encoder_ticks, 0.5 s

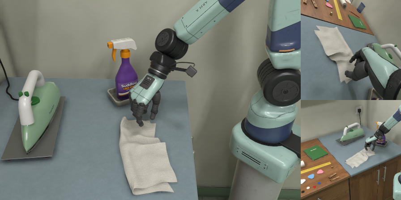R joints -42 10 -2 127 -118 -34 78, 252 327 54, 0 2 -100, -3 100 2, 18, tips 15 23 125, 15 70 125, 7 43 74, -10 40 66, -21 39 60. Camera -288 812 635, 60 -56 -57, -68 -73 0
1573,2162,2028,3487,701,1666,2937,18,15,23,125,15,70,125,7,43,74,-10,40,66,-21,39,60

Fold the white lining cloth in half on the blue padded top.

1570,2151,2022,3521,824,1835,3027,18,15,23,125,15,69,126,7,43,74,-10,40,66,-21,39,60
